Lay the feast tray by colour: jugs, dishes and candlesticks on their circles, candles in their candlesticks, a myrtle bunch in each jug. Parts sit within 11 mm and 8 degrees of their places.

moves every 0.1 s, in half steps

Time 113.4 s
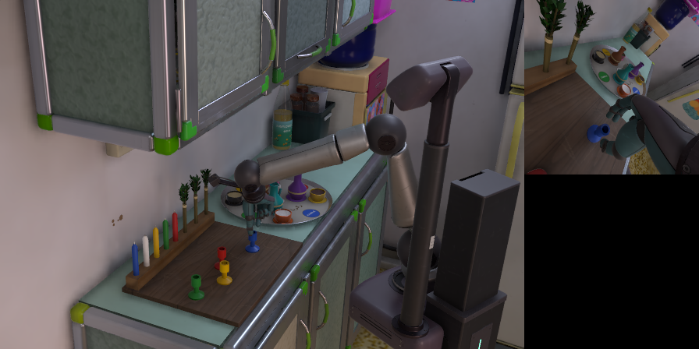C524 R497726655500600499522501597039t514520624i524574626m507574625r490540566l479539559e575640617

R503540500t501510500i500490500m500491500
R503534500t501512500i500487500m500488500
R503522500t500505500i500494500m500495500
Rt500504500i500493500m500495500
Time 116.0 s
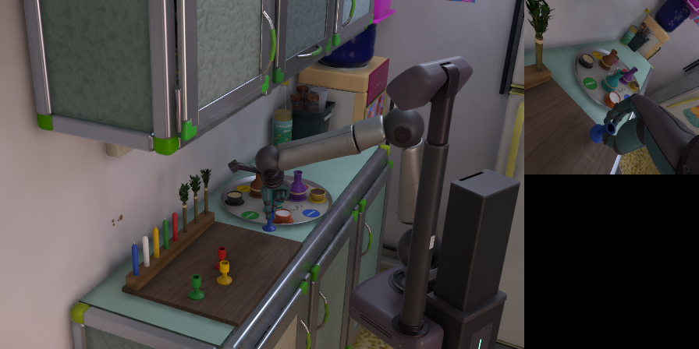C524 R510721671500600499519501598015t515531624i525559626m506562625r490543556l478542551e586636621

R587494600500490500500t501512496m500494497
R587500604500490500500
R584506604500490500500
R580514606502490501500
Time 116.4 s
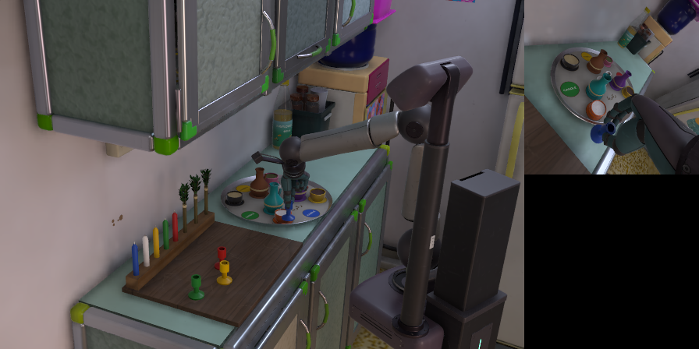C524 R524721689500600499512501599015t515531624i525559626m506562625r490543556l478542551e595635623

R574522607502490501500
R570526606502490501500
R567530604500492500500
R561528592500494500500
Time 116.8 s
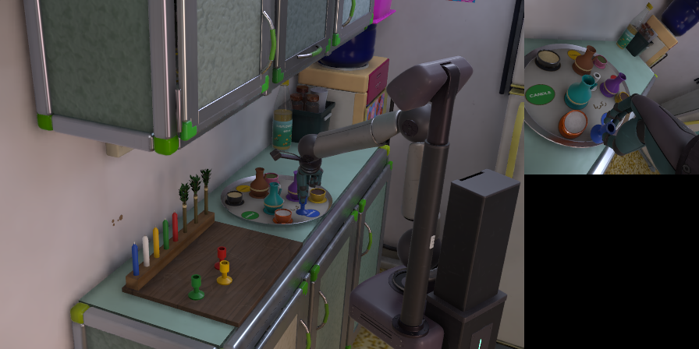C524 R536726706500600499507501600015t515531624i525559626m506562625r490543556l478542551e596635625

R552526577500494500500
R541520559
R528514542
R518508526503500500500
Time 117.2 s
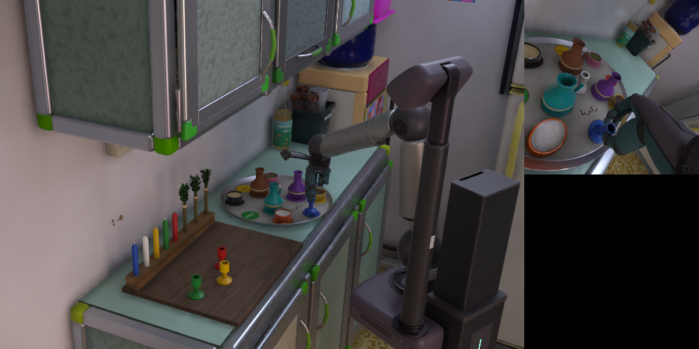C524 R542730716500600499505501600015t515531624i525559626m506562625r490543556l478542551e592635628

R511506516i498493498m500495498
hold
hold
hold
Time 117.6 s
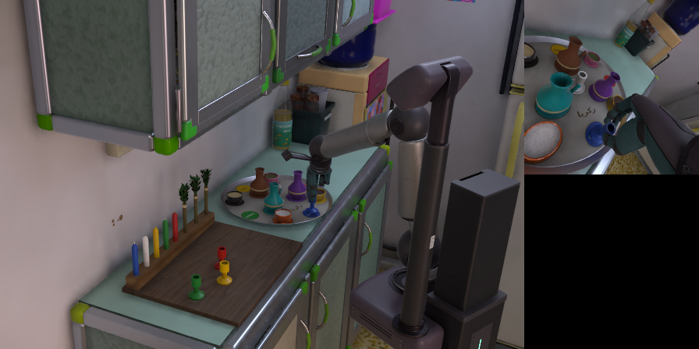C524 R543731718500600500505500600015t515531624i524559626m506562625r490543556l478542551e591635628

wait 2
R502500497502500501500
R502504497506500505500
R504508495508500506500
R502510497508500506500
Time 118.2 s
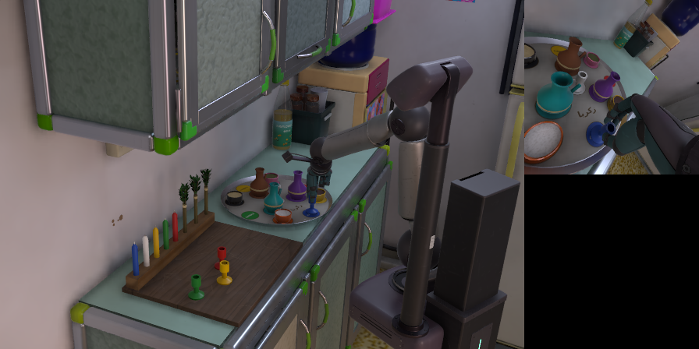C524 R543731717499600502505498600015t515531624i524559626m506562625r490543556l478542551e591635628

R504510498t501507499i499496499m500497499
R503508500t500501500i500499500m500499500
Rt500498500i500502500m500502500
Rt500497500i500504500m500504500
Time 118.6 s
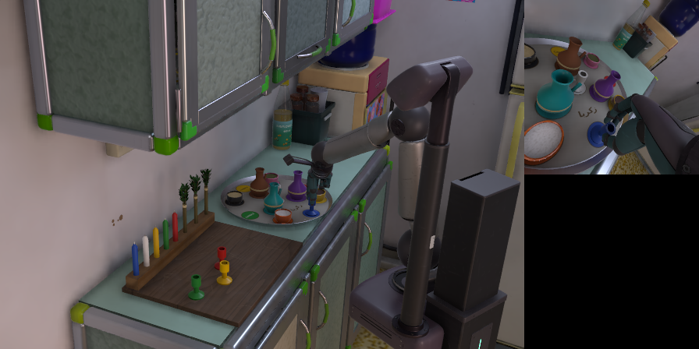C524 R543733717497600504505496600017t515529624i525560626m506563625r490543556l478542551e591635628

Rt500492500i501511500m500508500r500499501l500499501
Rt500489500i500515499m500512500r500499502
Rt500493500i499510499m500508500r500498506l501498505
Rr500499504l500499504
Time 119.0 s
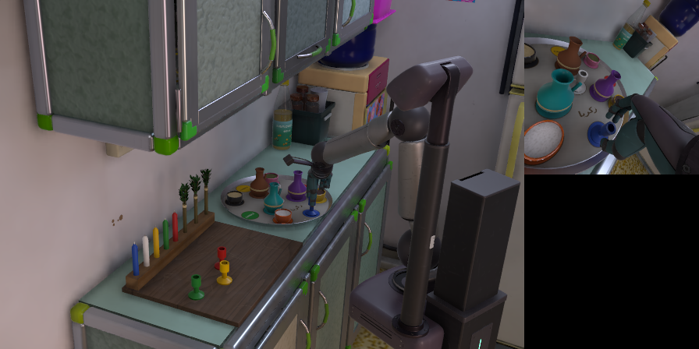C524 R543733717497600504505496600039t515520624i525574625m506574625r490542558l478540553e591635628

Ri499500500l501498504
Ri500499500m500499500r500498503l501498503
Rr500498503l501499503
Rr500499503
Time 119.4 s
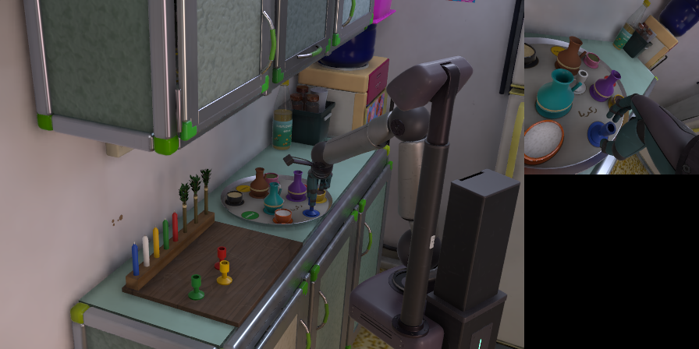C524 R543733717497600504505496600039t515520624i524574625m506573625r490539563l479538558e591635628

Rr500500502
Rl500501501
Rr500501501
Rr500501501
hold
R501488498r500500501
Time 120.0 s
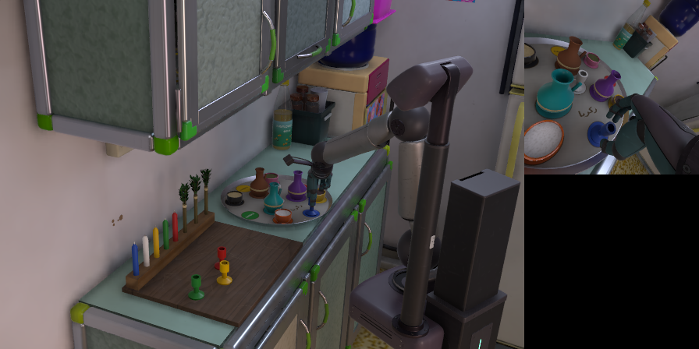C524 R543733717497600504505496600039t515520624i524573625m506573625r490540566l479539559e591635628

R501476498
R496456492
R489444481
R470440460
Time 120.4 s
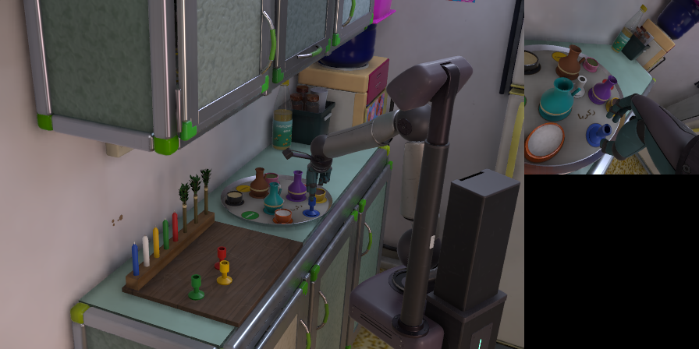C524 R542726716497600504505496600039t515520624i524573625m506573625r490540566l479539559e595635626

R453448436498500499500
R436462413
R425476397m500501500
R419490388498500499500
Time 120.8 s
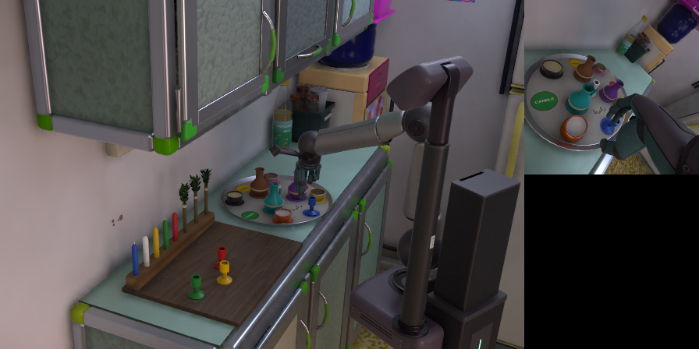C524 R531720701498600504505496600039t515520624i524573625m506573625r490540566l479539559e599634624

R416496386
R416500386
R417502388497500500500
R418504387496500499500
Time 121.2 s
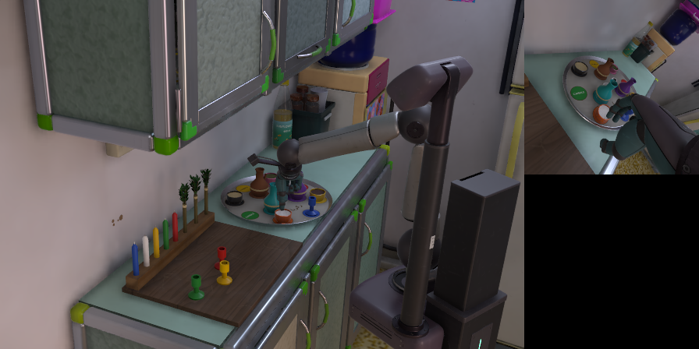C524 R516720683498600503505497600039t515520624i524573625m506574625r490540566l479539559e595635623

R417504388
R416504386
R418502387498500499500
R418502387498500499500
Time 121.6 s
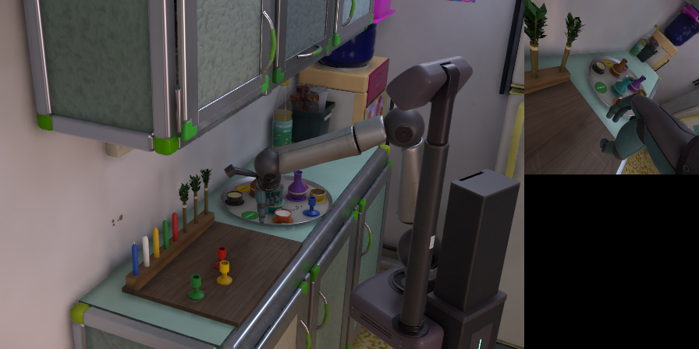C524 R502721664499600502505498600039t515520624i524573625m506574625r490540566l479539559e586636621

R418502387
R417504388497500500500
R418504390497500500500
R425504397
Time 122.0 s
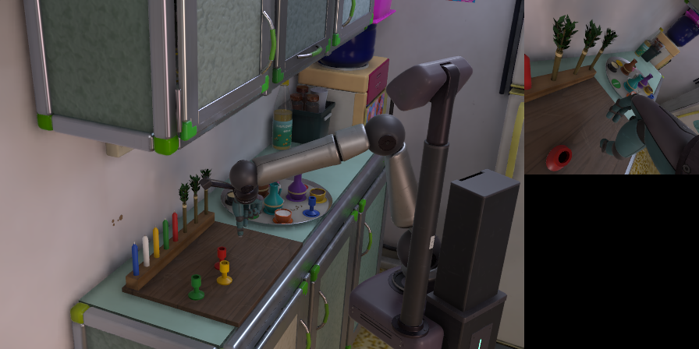C524 R487722645499600501506499600039t515520624i524573625m506574625r490540566l479539559e574640617

R434504409
R448504427498500499500
R461504445
R477504465
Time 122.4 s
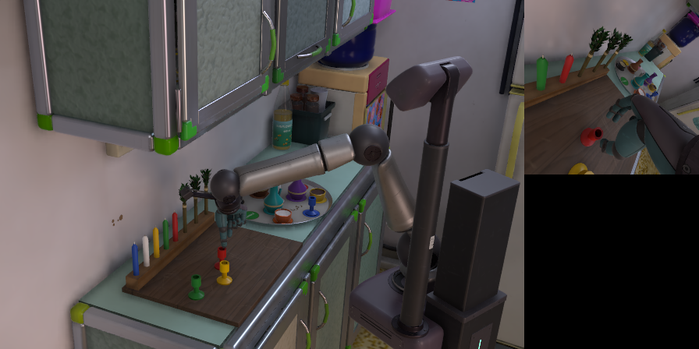C524 R478723633500600500506500600039t515520624i524573625m506574625r490540566l479539559e565645613

R487502480
hold
hold
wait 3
R503504500
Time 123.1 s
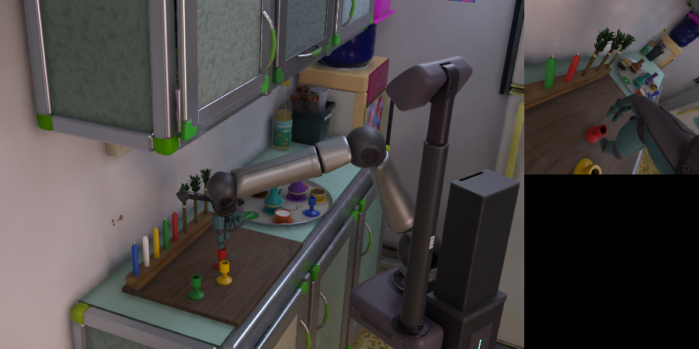C524 R477723631500600500506500600039t515520624i524573625m506574625r490540566l479539559e563646612

R503514500
R503528500
R502538501
R502542501499498502500t500510500i500491500m500491500
